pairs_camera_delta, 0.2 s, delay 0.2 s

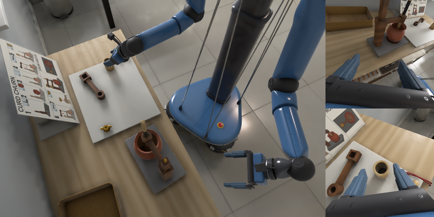R -264 -252 1179, -65 9 76, 36 -84 40, 65. L 231 216 826, -81 17 56, 12 -89 44, 94. Base. Camera 1054, -2 -44 -90

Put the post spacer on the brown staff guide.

R: position x=-2 y=-1 z=+5 rotation rx=+0.1 ry=-0.1 rz=+0.0 | L: position x=+0 y=+1 z=+0 | base forward=+0 left=+0 turn_left=+0.0
